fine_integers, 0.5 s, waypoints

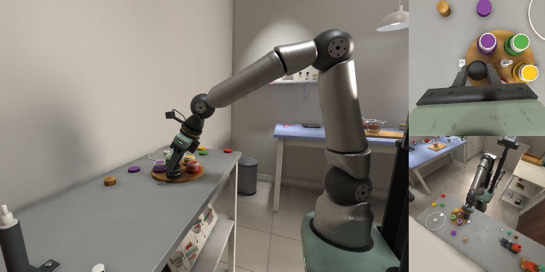R 562 105 54, 47 5 -88, 12 -99 0, 43. Base. Camera 228 657 288, 36 -91 -21, -93 -37 -1
56220,10531,5393,-30138,-1748,-7635,4316,0,0,0

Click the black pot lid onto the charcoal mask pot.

56208,10546,5827,-30181,-1779,-7536,3329,-8,1,0
